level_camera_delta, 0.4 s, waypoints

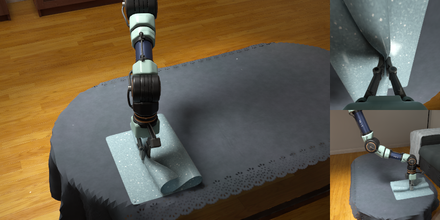R -75 792 812, -6 100 -2, -93 -7 -37, 3. Base. Camera 819, -1 61 79, 100 2 0

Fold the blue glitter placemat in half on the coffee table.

R500501501500500500503 B500500500
